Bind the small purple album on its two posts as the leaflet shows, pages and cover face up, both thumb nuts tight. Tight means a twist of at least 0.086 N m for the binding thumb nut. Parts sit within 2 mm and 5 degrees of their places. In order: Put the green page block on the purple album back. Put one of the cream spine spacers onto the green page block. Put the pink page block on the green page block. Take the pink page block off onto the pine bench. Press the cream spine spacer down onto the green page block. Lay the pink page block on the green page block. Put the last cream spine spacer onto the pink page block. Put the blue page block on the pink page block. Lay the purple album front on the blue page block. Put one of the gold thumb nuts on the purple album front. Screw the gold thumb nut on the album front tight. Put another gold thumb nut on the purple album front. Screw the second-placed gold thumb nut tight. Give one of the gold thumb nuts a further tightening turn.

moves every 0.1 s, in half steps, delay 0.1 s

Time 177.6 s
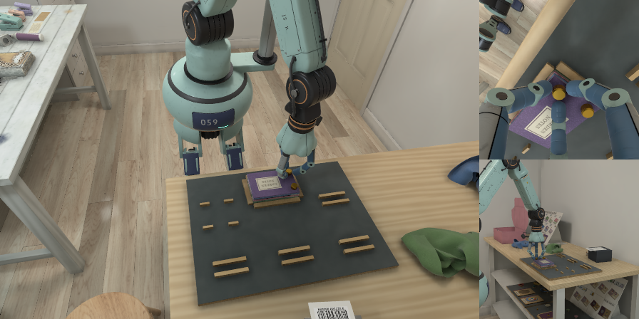C546 R537639378500600500546500411020t500482647i515509647m484509646e504507420

R500500500500384500500
R500500500500384500500
R500500500502384499500
R500500500502386499500
R500500500500384500500
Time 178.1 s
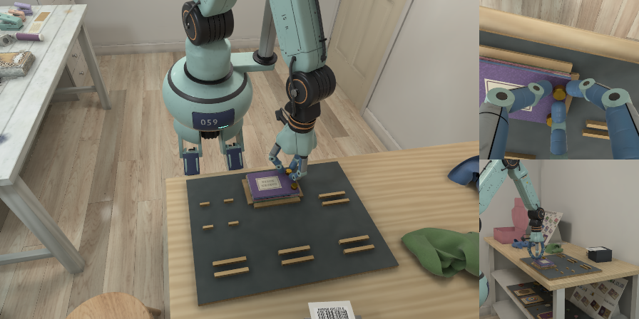C546 R537639378500600500600500501020t500482647i515509647m484509646e504507420

R500500500500386500500
R500500500500386500500
R500500500500386500500
R500500500500384500500
R500500500500384500500
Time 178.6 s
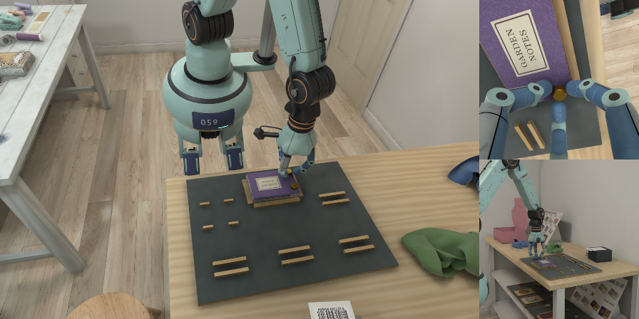C546 R537639378500600500534500594020t500482647i515509647m484509646e504507420

R500500500502390499500
R500500500502406499500
R500500500500430500500
R500500500500462500500
hold
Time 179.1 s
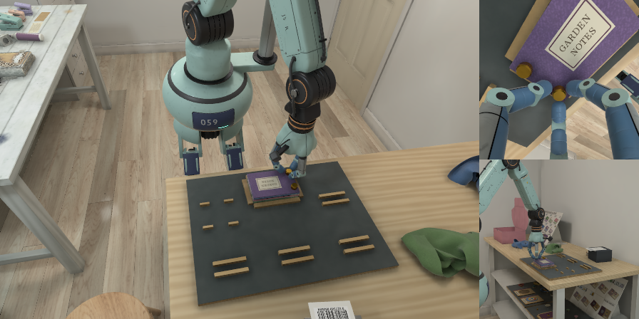C546 R537639378500600500461500592020t500482647i515509647m484509646e504507420

R500500500
hold
R500500500500504500500t500505500i496497500m504498500
R500500500500526500500
R500500500500556500500t500506500i496497500m504498500
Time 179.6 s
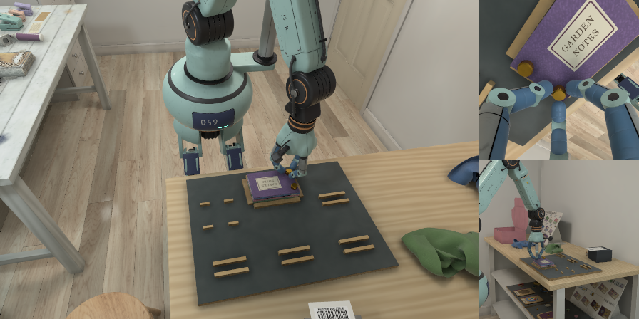C546 R537639378500600500468500595015t500485647i513507647m486508647e504507420

R500500500498584501500t500501500i499500500m501500500
R500500500498606501500t500504497i494498497m505497497
R501500502500614500500t500507496i490496495m508494495
R500500500500614500500t500509495i488495493m510493494
R500500500500616500500
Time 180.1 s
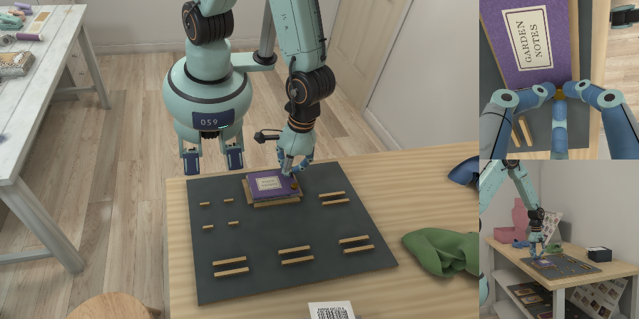C546 R537639378500600500559500581011t500487646i512506646m488507646e504507420

R500500500500616500500
R500500500500614500500
R500500500498616501500
R500500500498614501500
R499500498500618500500
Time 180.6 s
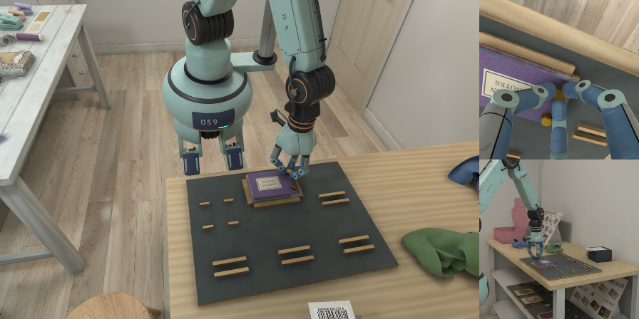C546 R537639379500600499599500484011t500488646i512506646m488507646e504507421

R499500498500618500500
R500500500500616500500
R500500500500614500500
R500500500500616500500
R500500500500614500500
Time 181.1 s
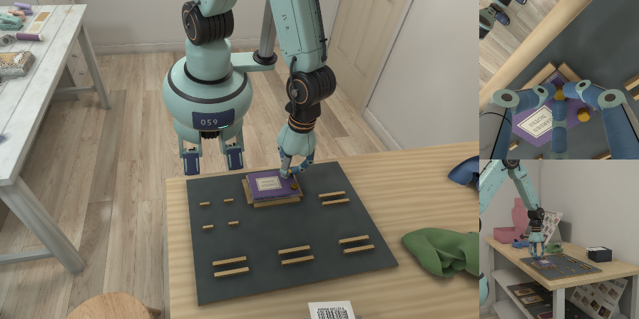C546 R537639378500600500529500404011t500487646i512506646m488507646e505507420

R499500498500614500500
R498500499500616500500
R498500501500616500500
R498500501498616501500m508493495
R500500500498614501500
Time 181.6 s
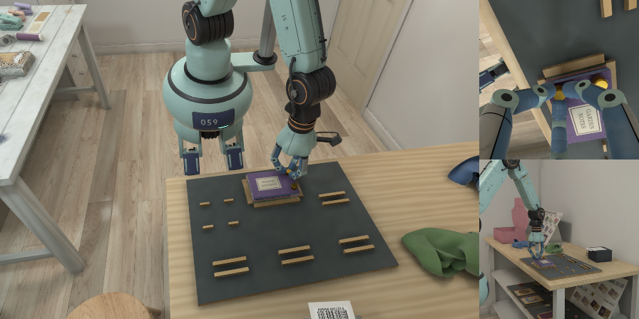C546 R537639378500600500436500423011t500487646i512506646m488507646e504507420

R500500500500616500500
R500500500500616500500
R500500500500616500500
R500500500500610500500
R500500500500594500500
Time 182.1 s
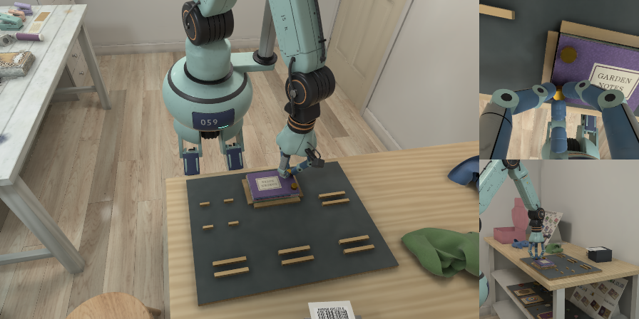C546 R537639378501600500406501533011t500487646i512506646m488506646e504507420

R500500500501568502500
R500500500501538502500
hold
Rt500506497i491497496m508495496
hold
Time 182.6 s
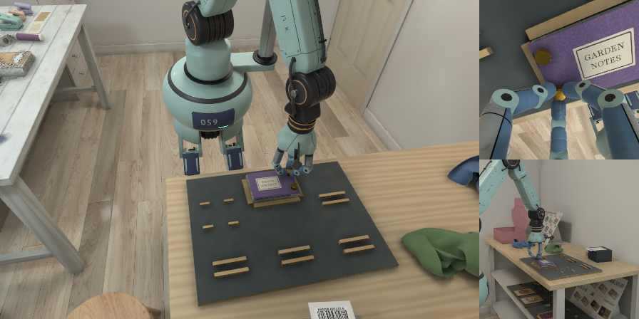C546 R537639378500600500421500562011t500487646i512506646m488506646e504507420

R500500500500494500500t500505498i493497497m506496497
R500498500500472500500t500502499i498499499m502498499
R500498500500446500500t500499500i501500500m499500500
R500500500500418500500t500497500i503501500m498502500
R500500500499396498500
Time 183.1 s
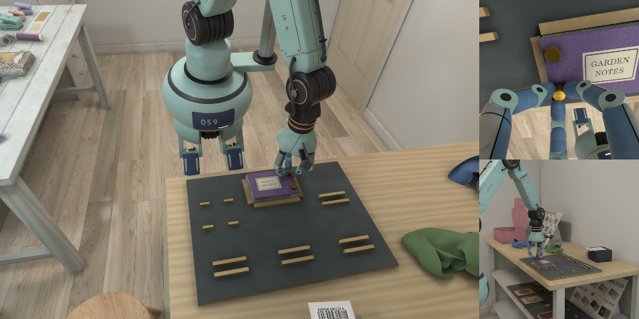C546 R537639378500600500407500536014t500486646i513508646m486507646e504507420

R500500500499386498500
R500500500500384500500t500499500
R500500500500386500500t500499500
R500500500502386499500t500499500i501501500
R500500500502384499500t500499500m499501500
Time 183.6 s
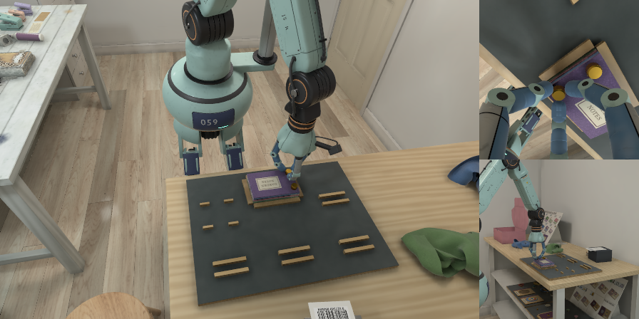C546 R537639378500600500432500427018t500483646i515508646m485508646e504507420

R500500500500382500500
R500500500500384500500
R500500500500384500500
R500500500500384500500
R500500500502386499500
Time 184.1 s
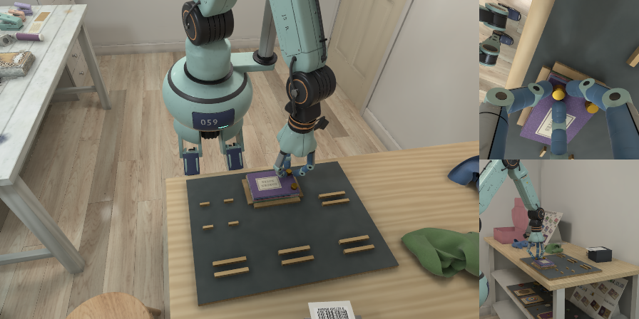C546 R537639378500600500536500407020t500482646i515509646m484509646e504507420

R500500500502384499500
R500500500500384500500
R500500500500384500500
R500500500500386500500
R500500500500382500500
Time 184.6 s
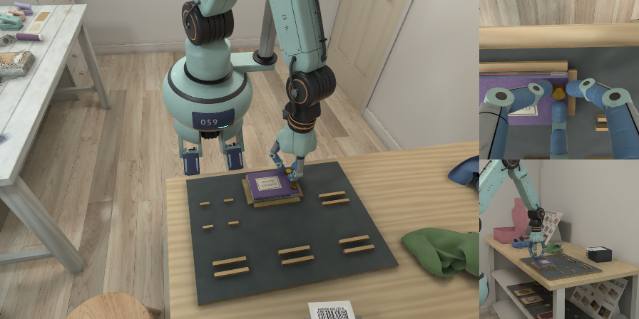C546 R537639378500600500599500489020t500482646i515509646m484509646e504507420

R500500500500382500500
R500500500500386500500
R500500500500386500500
R500500500500386500500
R500500500500384500500
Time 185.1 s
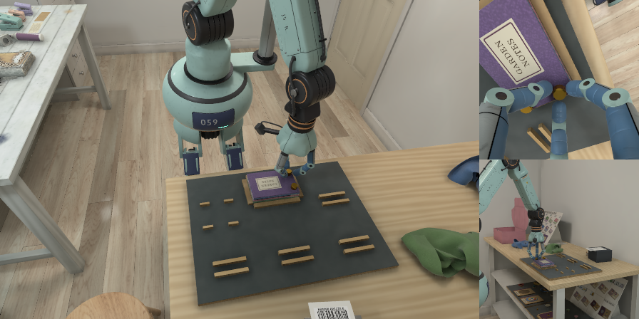C546 R537639378500600500553500585020t500482646i515509646m484509646e504507420

R500500500500386500500
R500500500500388500500
R500500500500408500500
R500500500500430500500
R500500500500460500500
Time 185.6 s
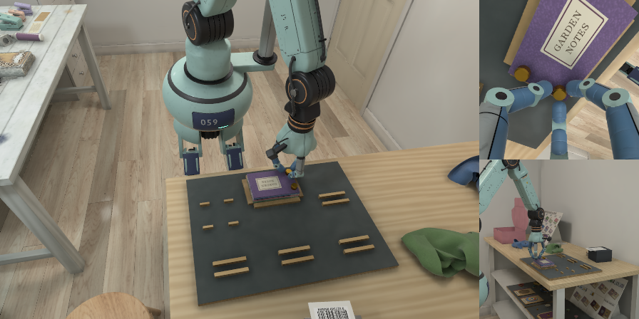C546 R537639378500600500469500595020t500482646i515509646m484509646e504507420

hold
hold
hold
R500500500500528500500t500504500i497498500m504498500
R500500500500558500500
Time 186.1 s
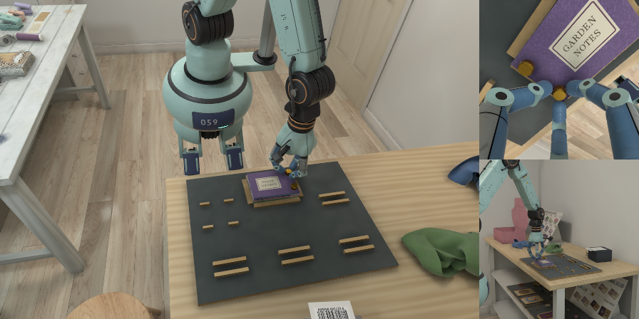C546 R537639378500600500467500595019t500483646i515509646m485509646e504507420

R500500500500584500500t500504500i497498500
R500500500500604500500i496498500m504498500
R500500500500614500500t500502499i497499499m503498499
R500500500500616500500t500505497i493497496m506495496
R500500500500616500500t500506497i491496495m508494495
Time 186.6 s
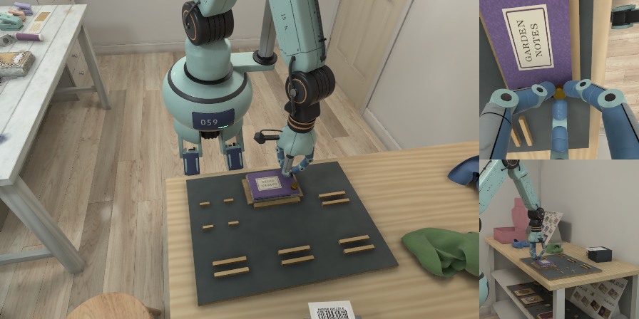C546 R537639378500600500550500587013t500486646i513507647m488508647e504507420

R500500500500616500500m507495495
R500500500501614502500
R500500500501614502500m506495496
R500500500500616500500
R500500500500616500500
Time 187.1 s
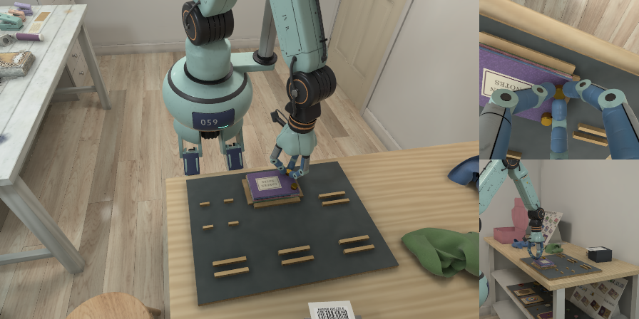C546 R537639378500600500600500495011t500486646i512506646m489507646e505507420

R500500500498616501500
R500500500498614501500
R500500500500614500500
R500500500500616500500
R500500500500616500500
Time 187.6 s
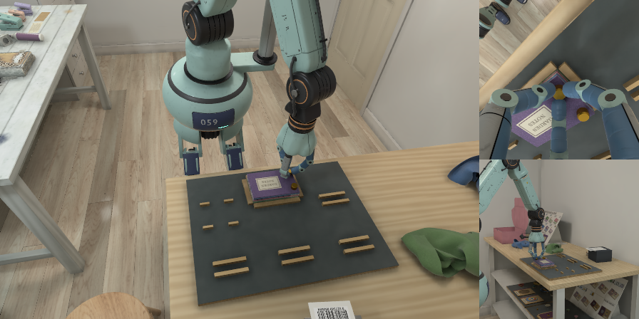C546 R537639378500600500541500409011t500486646i512506646m488507646e505507420

R500500500500616500500
R500500500498614501500
R500500500498614501500
R500500500500618500500
R500500500500618500500
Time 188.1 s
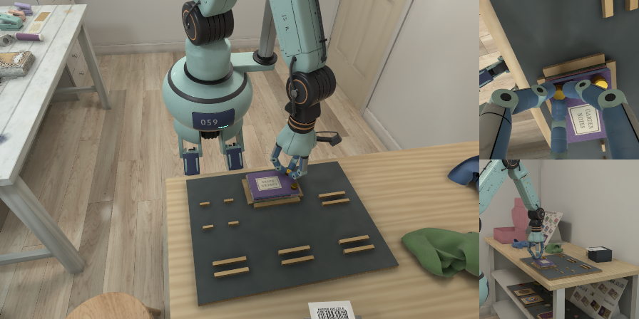C546 R537639378500600500428500431011t500486646i512506646m488507646e504507420

R500500500498616501500
R500500500498616501500
R500500500500614500500
R500500500500610500500
R500500500500592500500
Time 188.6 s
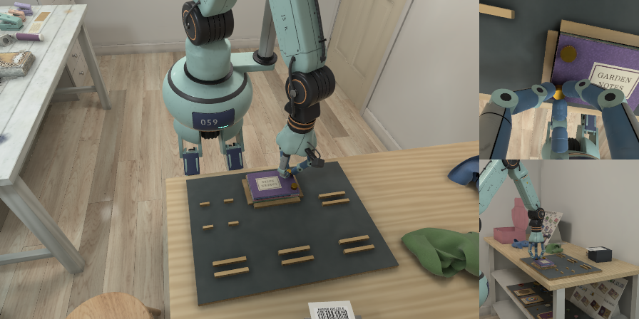C546 R537639378500600500403500523011t500486646i513505646m489508646e504507420

R500500500500568500500
R500500500500540500500t500506497i491500496m504494497
hold
hold
R500500500t500504498i494500498m503495498
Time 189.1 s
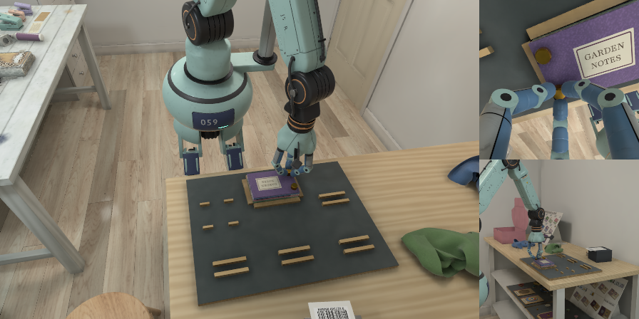C546 R537639378501600500421500561011t500487646i512505645m489508645e504507420

R500498500t500501499i498500499m501498499
R500496500t500499500i501500500m499501500
R500492500t500497500i503501500m497502500
R500486500t500496500i504502500m496502500
R500486500t500495500
R500492500i503503501m497501501
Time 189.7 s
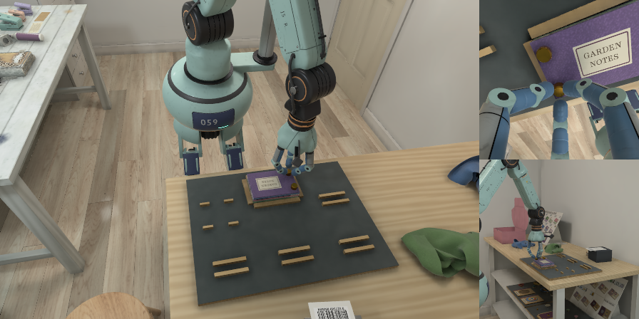C546 R537637378501600500421500561016t500484646i515506645m487510645e503506421

Rt500498501i502503501m497500501
Rt500499501
hold
Rt500499500m499500500
Rt500491503i508505503m492505503
Rt500475505i525515506m475515506
Rt500455503i539523503m461523503
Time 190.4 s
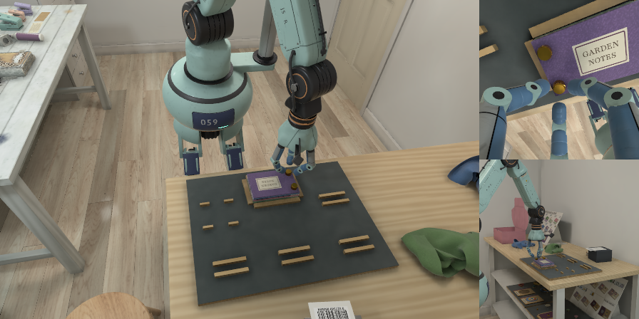C546 R537636378501600500421500561028t500478647i519510647m481511647e503506422

Rt500451497i544526497m456525497
Ri532519494m468518494
Rt500482496i517510495
Rt500491498
hold
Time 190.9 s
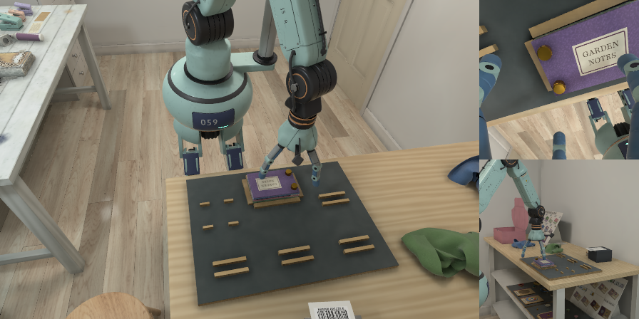C546 R537636378501600500421500561142t500421647i569540647m431540647e503506422

Rt500501500i499500500m500499500
R500500500500494500500t500514500i490494500m511494500
R500500500500484500500t500513500
R500500500500468500500t500511499i491494499m510495499
R500500500500454500500t500507500i491495500m509495500
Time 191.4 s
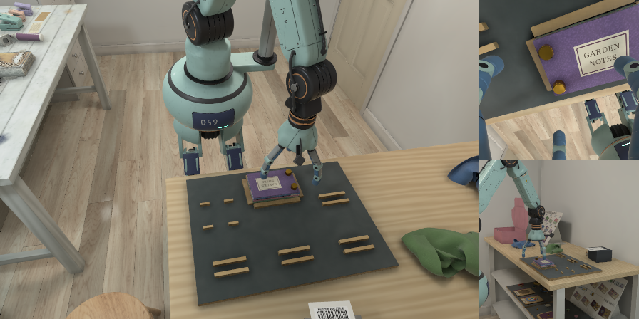C546 R537636378501600500418500557127t500428647i562536647m439536647e503506422

R500500500500444500500t500506500i490494500m510494500
R500500500500438500500t500505500i489494500m511494500
R500500500500434500500t500506500i490494500m510494500
R500500500500434500500t500507500i490494500m510494500
R500500500500436500500t500508500i490494499m510494499
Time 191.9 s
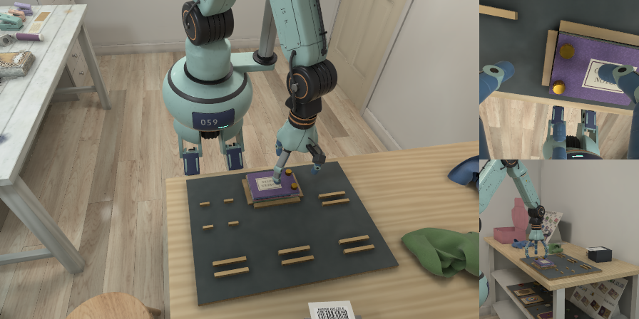C546 R537636378500600500400500506098t500438647i548527647m453528647e503506422

R500500500500434500500t500509500i490494495m510494495
R500500500500434500500t500509500i489494491m510494491
R500500500500434500500t500509500i488494488m511493488
R500500500500436500500t500511496i490494491m510494491
R500500500502436499500t500512491i491495495m509495495
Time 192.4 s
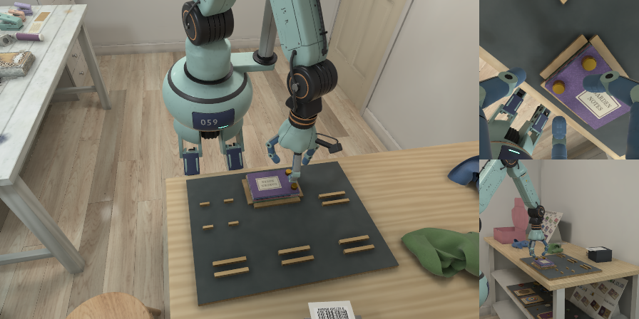C546 R537636378500600500415500447063t500452647i530518638m469518638e503506422

R500500500502436499500t500512488i492495498m508495498
R500500500500436500500t500512490m505497499
R500500500500436500500t500509494i495497499m505497499
R500500500500436500500t500507498m503498500
R500500500500434500500t500505499i498499500
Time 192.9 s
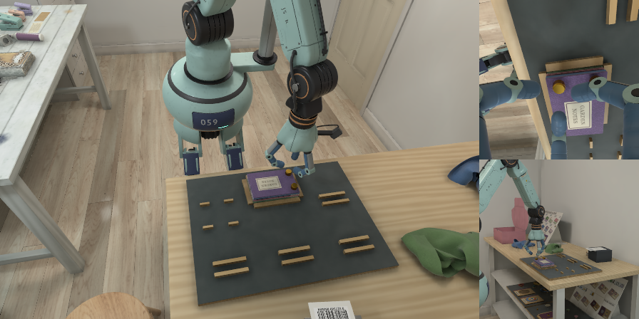C546 R537636378500600500468500405032t500472633i519511632m481511632e503506422

R500500500500436500500t500505499
R500500500500436500500t500506500
R500500500502436499500t500504499i498499498m503499498
R500500500502436499500t500499500i499500500m501500500
R500502500500436500500t500501499i497498498m503498498
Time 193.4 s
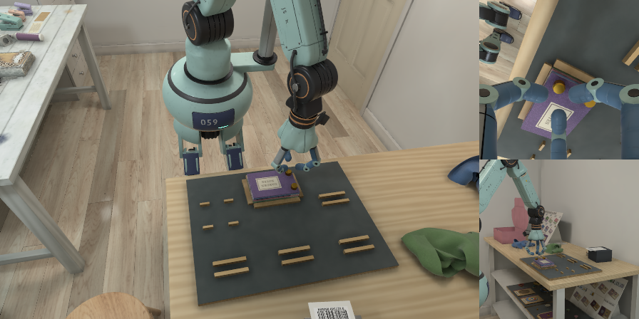C546 R537636378500600500524500403024t500479632i517510632m483510632e503506422

R500502500500438500500t500501501i501500501m499501501
R500500500500442500500
R500500500500450500500m498501501
R500500500500466500500i501501501
R500504500500480500500
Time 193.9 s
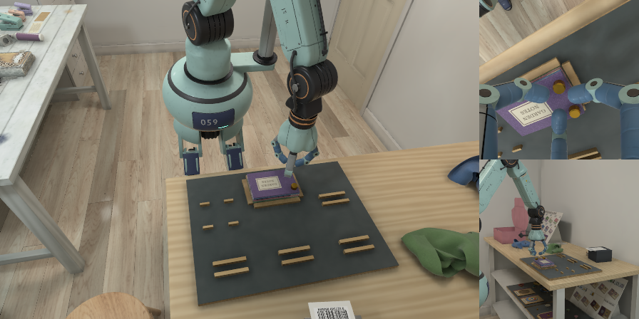C546 R537636378500600500572500431024t500480633i517509632m483510632e503506422

R500510500
R500516500
R500520500
R500522500
R500520500
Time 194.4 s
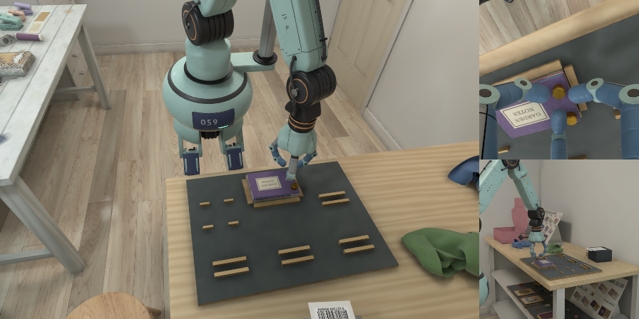C546 R537640378500600500578500437024t500480633i517510633m482510632e505508419

R500514500
R500510500
R500506500
hold
hold
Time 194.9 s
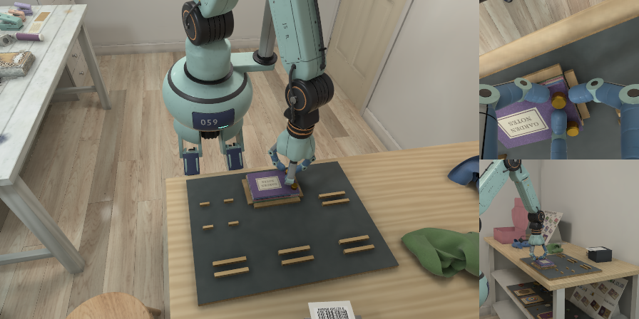C546 R537643378500600500578500437024t500480633i517510633m482510632e506509418

Rt500502500i499499500m501500500
Rt500505500i495497500m504498500
Rt500505500
Rt500505500i495497500m504497500
Rt500504500i495497500m504497500
Rt500499499i500500499m504498500
Rt500502498i496498497m503498498
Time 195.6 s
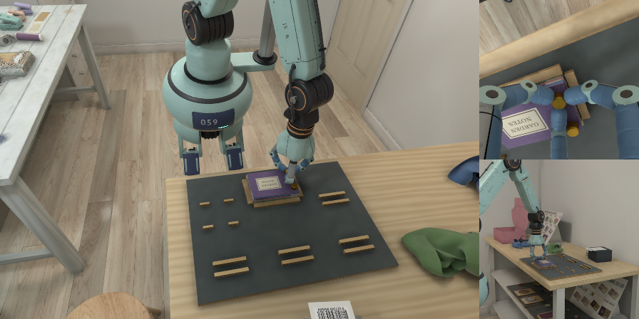C546 R537643378500600500578500437013t500485634i513507634m487507633e506509418

Rt500508494i489494491m510495492
Rt500511493i486492490m512493490
Rt500509494
Ri488493491
R500500500500510500500
R500500500500524500500
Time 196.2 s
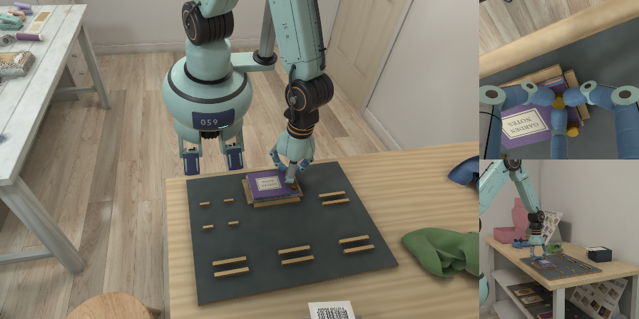C546 R537643378500600500578500437011t500486632i512507632m488507632e506509418

R500498500500544500500
R500498500500560500500
R500500500500568500500
R498500501500572500500t500508495m509492492
R498500501500572500500
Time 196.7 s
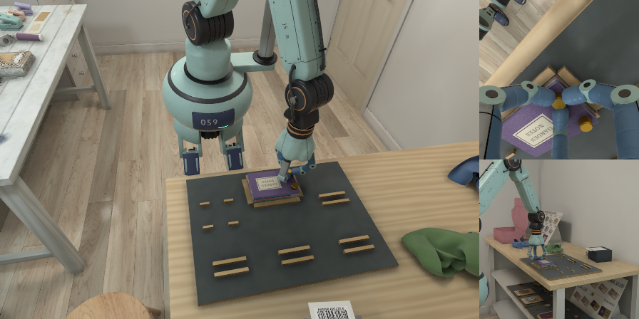C546 R537643378500600500536500407011t500486632i513505632m489508632e506509418

R500500500500572500500m509491492
R500498500500572500500i486495491
R500498500500574500500
R500500500500564500500t500509495i485496490m509489491
R500500500500554500500t500510493i483495488m510488489
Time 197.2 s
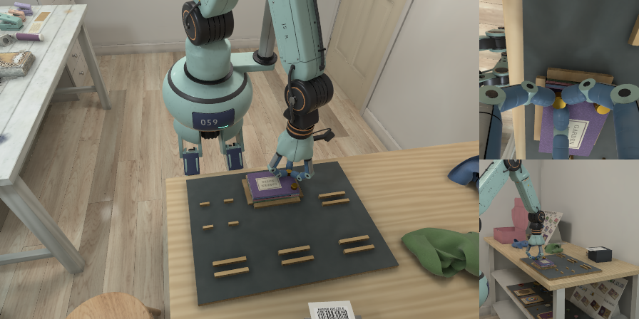C546 R537643378500600500469500405012t500486632i513504632m490509632e506509418

R498500501500534500500t500511493i481496487m511486488
R499500502500514500500t500512492i480497486m512484486
hold
Rm511483486
Rt500511493m512484487
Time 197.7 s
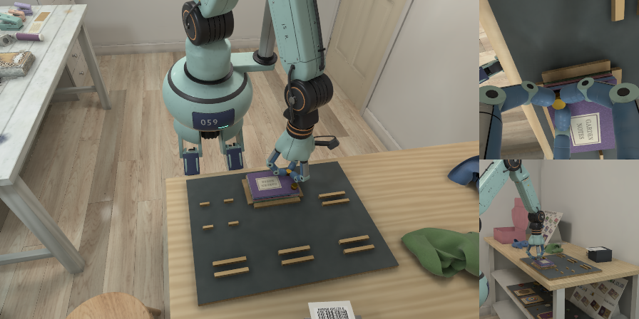C546 R537643378500600500450500413012t500486632i513502632m490510632e506509418

R500500500500492500500t500506497i490498495m506493495
R500500500500480500500t500499500i500500501m501500500
R500500500500460500500t500497500i502501500m498501500
R500500500500436500500t500495500i504502500m496502500
R500500500500416500500m496502500
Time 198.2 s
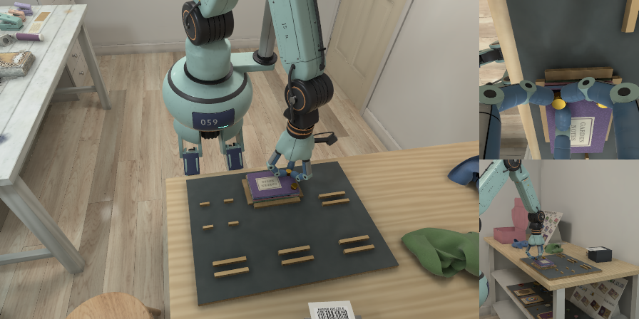C546 R537643378500600500480500402016t500483632i515503633m489511632e506509418

R500500500500408500500t500498500
R500500500500402500500i501503500m498499500
R500500500500398500500i500504500m498498500
R500500500500412500500i500504500
R500500500502432499500m498499501
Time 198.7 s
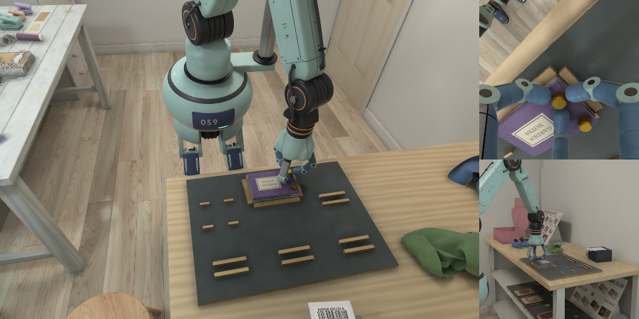C546 R537643378500600500564500423021t500481632i517508633m485511632e506509418

R500500500502458499500
R500500500500480500500i500501500
Rm499499500
hold
Rt500501501i499500500m501499500
Rt500505501i495498500m505497500
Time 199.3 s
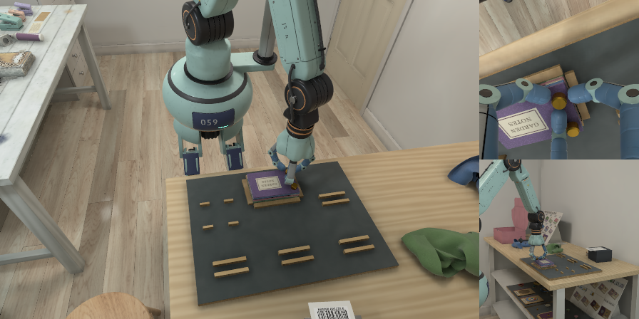C546 R537643379500600500578500437022t500481632i517509633m483509633e506509418

hold
Rt500505500i495497500m505497500
Rt500500499i495497500
Rt500503497i496497496m505497496
Rt500508494i489494491m511494491
Rt500510493i488493489m513493489
Rt500509495i489494491m512493491
